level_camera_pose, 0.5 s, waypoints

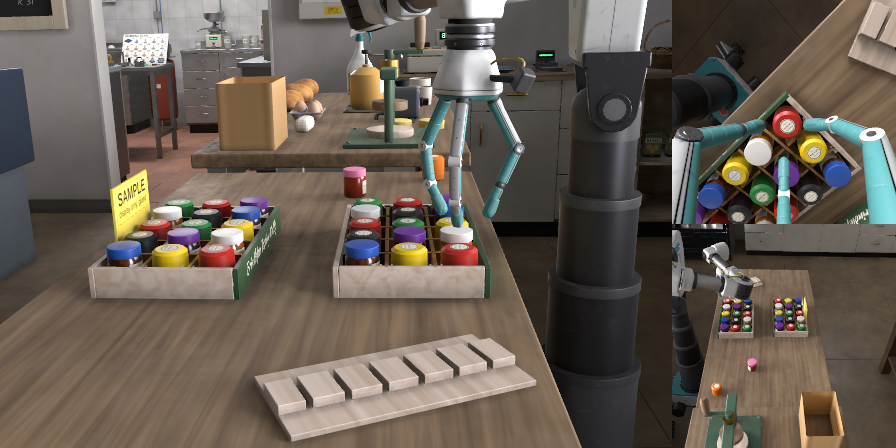R 156 246 925, -2 100 0, -98 -2 -19, 55, tips 0 -34 199, 30 17 200, -29 17 199. Base. Camera 351, -1 27 96, 100 3 0
R539561481498600500402498481055t500500500i500500500m500500500 B500500500

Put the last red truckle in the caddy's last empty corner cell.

R546539492500600500402500481090t500482500i514508500m484509500
